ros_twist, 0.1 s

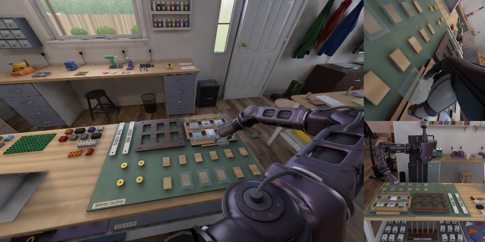R 307 -482 77, 18 -17 -97, 51 86 -5, 35, tips 12 6 105, 12 71 105, 5 36 58, -8 34 52, -18 34 46. Base. Camera 115 -57 566, 59 -48 -65, -63 -77 0

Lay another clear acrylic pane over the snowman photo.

twist: {linear: {x: 0.216, y: -0.080, z: -0.003}, angular: {x: -0.12, y: 0.01, z: 0.01}}
gripper: {position: 0.020}
thumb: {thumb_x: 0.000, thumb_y: 0.000, thumb_z: 0.000}
index: {index_x: 0.000, index_y: 0.000, index_z: 0.000}
middle: {middle_x: 0.000, middle_y: 0.000, middle_z: 0.000}
ring: {ring_x: 0.000, ring_y: 0.000, ring_z: 0.000}
little: {little_x: 0.000, little_y: 0.000, little_z: 0.000}
cmd_vel: {linear: {x: 0.000, y: 0.000}, angular: {z: 0.00}}
